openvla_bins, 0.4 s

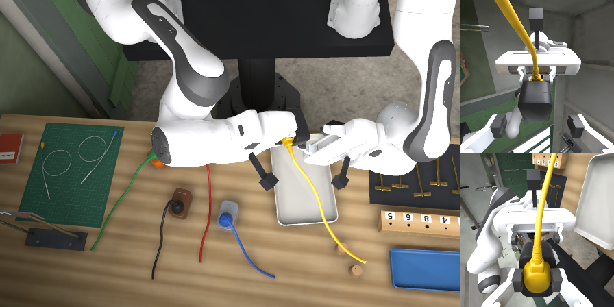R 115 -35 844, 86 -7 50, -45 33 83, 33. L 191 -35 882, -90 -20 -38, 43 -34 -84, 76. Camera 1083, -9 -39 -92

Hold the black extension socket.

159 134 140 127 129 126 73 128 128 128 128 128 129 115
